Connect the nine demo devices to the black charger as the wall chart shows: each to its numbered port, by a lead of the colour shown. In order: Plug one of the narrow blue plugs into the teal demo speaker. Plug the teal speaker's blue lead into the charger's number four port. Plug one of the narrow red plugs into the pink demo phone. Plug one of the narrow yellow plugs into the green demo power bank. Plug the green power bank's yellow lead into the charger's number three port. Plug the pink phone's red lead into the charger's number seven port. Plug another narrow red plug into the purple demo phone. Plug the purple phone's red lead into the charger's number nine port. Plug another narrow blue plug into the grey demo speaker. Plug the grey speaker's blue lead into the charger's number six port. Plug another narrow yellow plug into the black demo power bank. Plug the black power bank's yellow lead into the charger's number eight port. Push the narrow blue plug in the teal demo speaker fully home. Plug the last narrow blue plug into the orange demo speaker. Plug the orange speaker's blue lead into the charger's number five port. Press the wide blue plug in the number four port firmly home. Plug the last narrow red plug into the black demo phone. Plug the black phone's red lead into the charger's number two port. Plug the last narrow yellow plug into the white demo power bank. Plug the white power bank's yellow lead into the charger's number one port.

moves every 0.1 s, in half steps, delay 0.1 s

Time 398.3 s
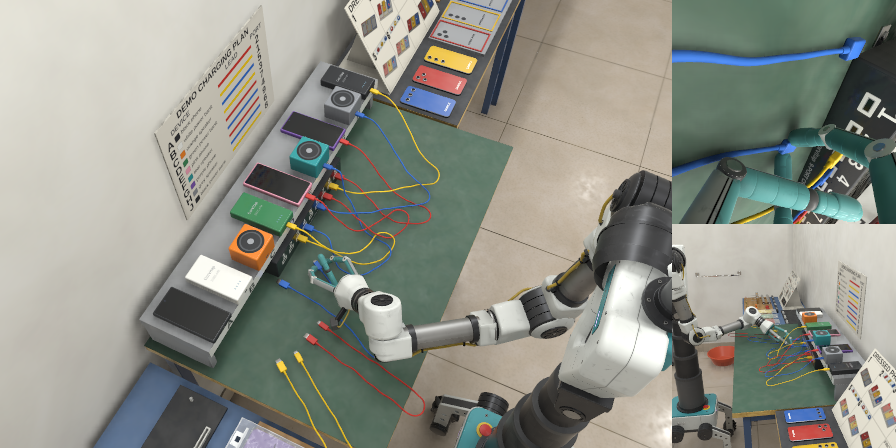C556 R484840453453554570469416545039t500553654i510505700m489505700e607810408

R498474494500498500500
R489470488500490500500e499500513
R480478485500482500500m506500498
R473488482500478500500
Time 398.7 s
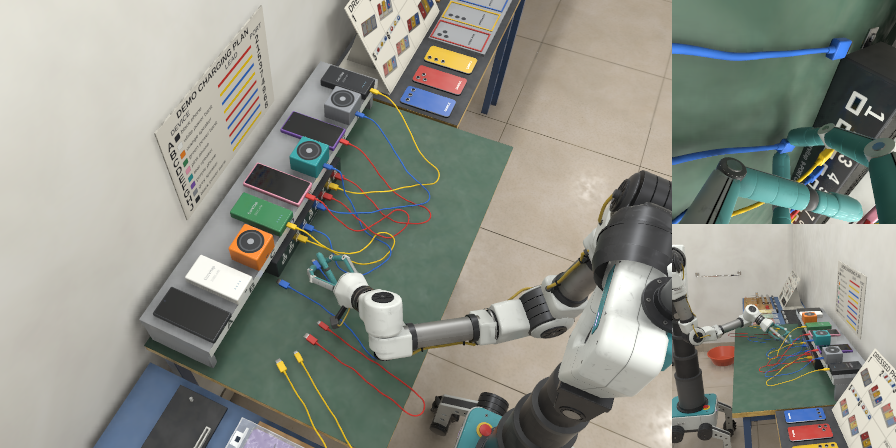C556 R482837452449554567467416543038t500553654i511504700m489504700e607810409

R471494479500476500500
R469496475500474500500
R470498477500474500500
R468498478500474500500
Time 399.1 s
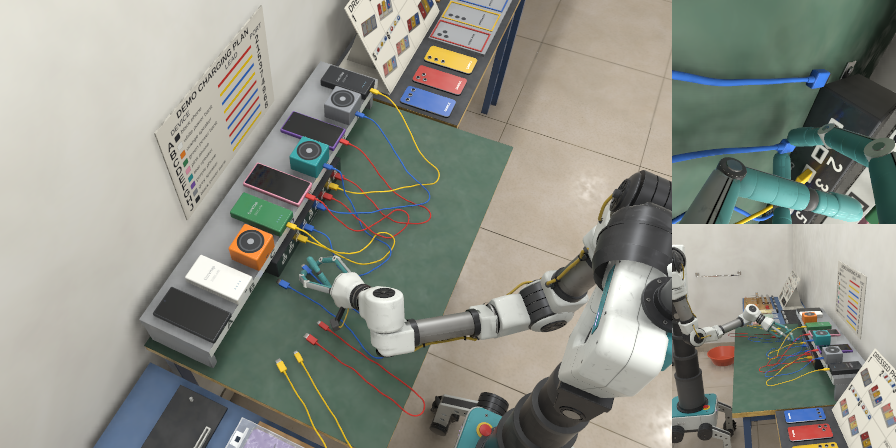C556 R476836448440555559461416538038t500553654i511504700m489504700e607810413

R468496478501474502500
R468496478501472502500
R471498479500472500500
R471498479498474501500
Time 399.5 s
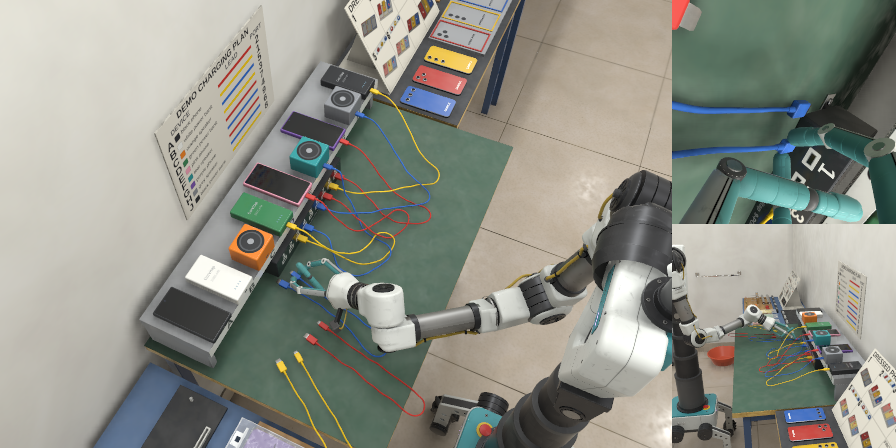C556 R470836444432554549456416531038t500553654i511504700m489504700e608810417

R471498479498476501500
R477506484500482500500
R484512491
R493512497500494500500
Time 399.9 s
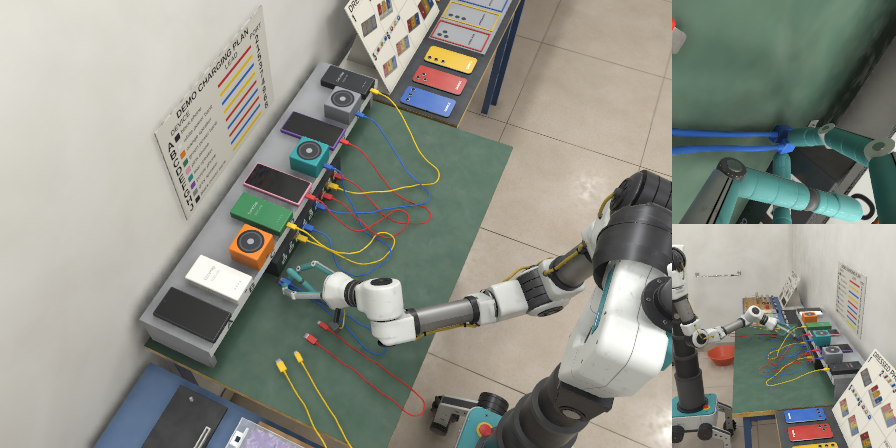C556 R465837441426554541452416526038t500553654i511504700m489504700e607809421

hold
hold
hold
R501500497
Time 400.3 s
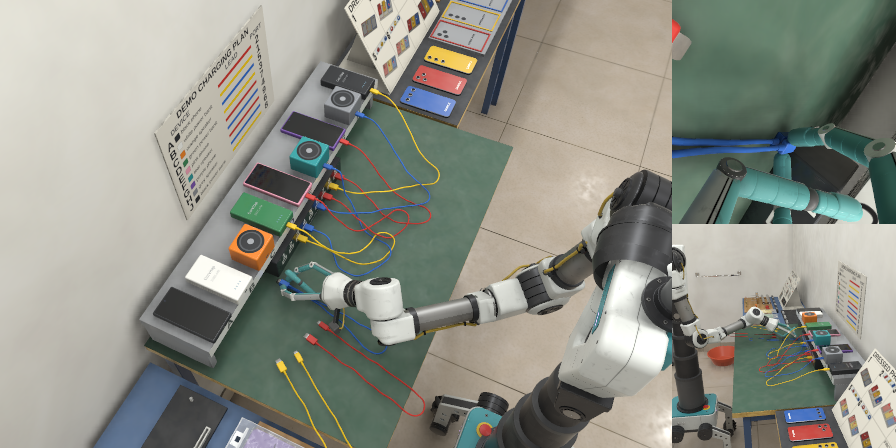C556 R464838441426554540452416526039t500553654i510505700m489505700e607809421

hold
Ri503501499m498501499
hold
Rm497501499
Ri503502501m496502501
Rm498502501
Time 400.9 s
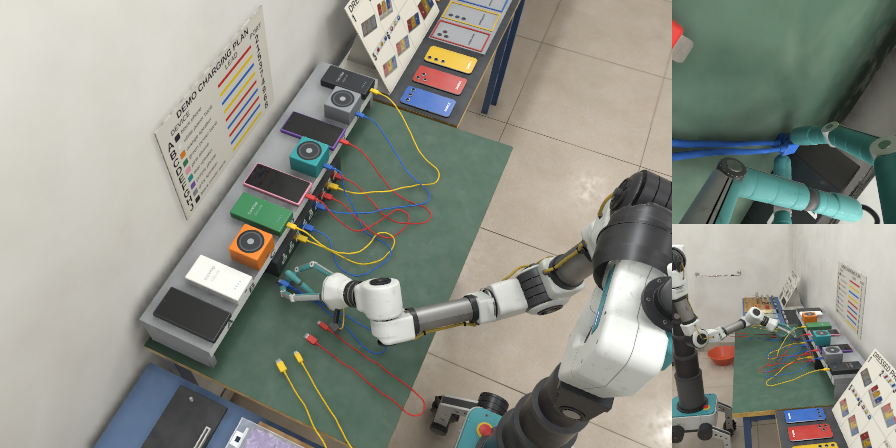C556 R464838441426554540452416526043t500553654i513506699m486506699e607809421

Ri501502500m499502500
Ri500502500
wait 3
R503498498501502497500
R505496497498502494500
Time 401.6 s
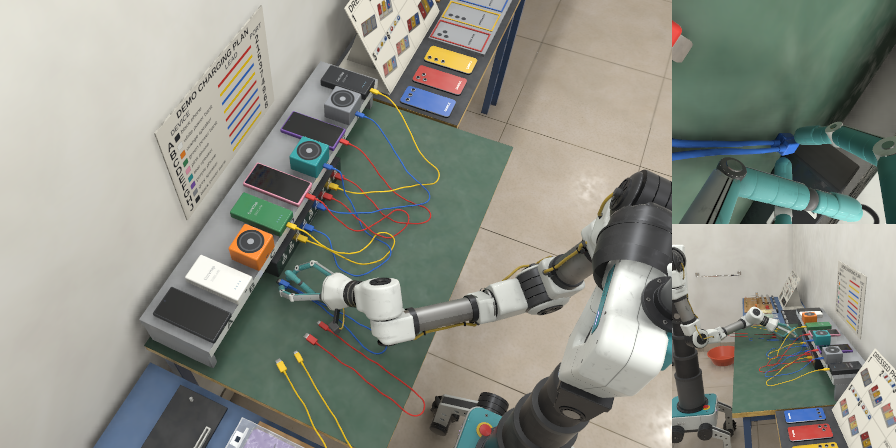C556 R465838441426554540452416526046t500553654i515509700m485508699e607809421

R505496494497500492500
R505496494495500493500
R507496495494500492500
R507496495495500493500
